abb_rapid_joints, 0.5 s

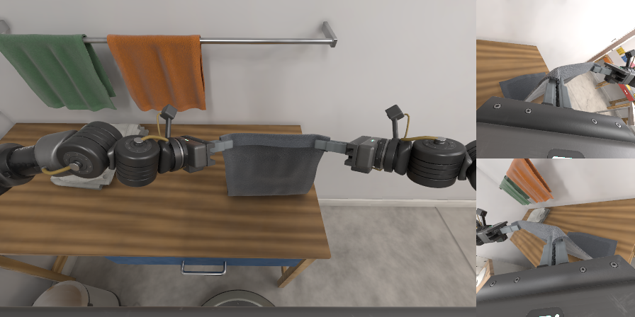R joints 68 73 -85 135 -13 -12 105, 479 -203 1123, 55 74 -39, 61 -67 -43, 3. L joints 64 41 -77 135 -27 -42 116, 480 29 1122, 54 -74 -39, -61 -67 42, 3. Torso joints 831. Base. Head 0 52. Camera 125 0 1520, 61 0 -79, 0 -100 0
T_ROB_R: MoveAbsJ [67.9,72.9,-84.9,134.5,-13.3,-12.2,105.3], vmax, fine, tool0;
T_ROB_R: g_MoveTo 2.9;
T_ROB_L: MoveAbsJ [64.4,41.4,-76.8,135.3,-27.1,-42.0,115.7], vmax, fine, tool0;
T_ROB_L: g_MoveTo 2.8;
Set_torso [831.0];
Set_base [0.0,0.0,0.0];
Set_head [0.0,52.1];

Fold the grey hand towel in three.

T_ROB_R: MoveAbsJ [64.8,73.8,-86.0,135.8,-10.3,-13.2,102.0], vmax, fine, tool0;
T_ROB_R: g_MoveTo 2.5;
T_ROB_L: MoveAbsJ [61.1,41.8,-77.6,136.7,-23.7,-44.1,111.5], vmax, fine, tool0;
T_ROB_L: g_MoveTo 1.4;
Set_torso [831.9];
